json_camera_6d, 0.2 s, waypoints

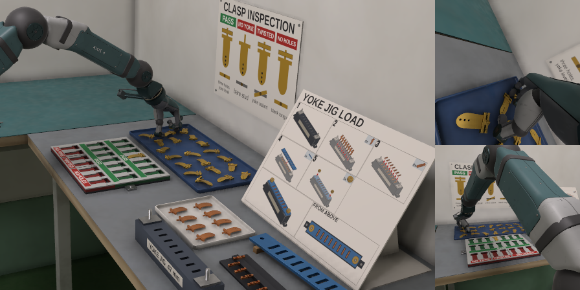R -142 -27 1947, 10 96 25, 58 -26 77, 30, tips 16 16 107, 16 78 108, 6 44 74. Base. Camera 672, 6 -93 -35
{"arm": {"position": [-0.142, -0.027, 1.947], "rotation": [-0.808, -0.072, 0.585, 0.582, -0.258, 0.771], "gripper": 0.030, "thumb": [0.016, 0.016, 0.107], "index": [0.016, 0.078, 0.108], "middle": [0.006, 0.044, 0.074]}, "base": [0.000, 0.000, 0.000]}

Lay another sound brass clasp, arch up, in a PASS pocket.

{"arm": {"position": [-0.142, -0.027, 1.947], "rotation": [-0.808, -0.072, 0.585, 0.581, -0.259, 0.771], "gripper": 0.025, "thumb": [0.016, 0.020, 0.107], "index": [0.016, 0.073, 0.108], "middle": [0.006, 0.044, 0.074]}, "base": [0.000, 0.000, 0.000]}
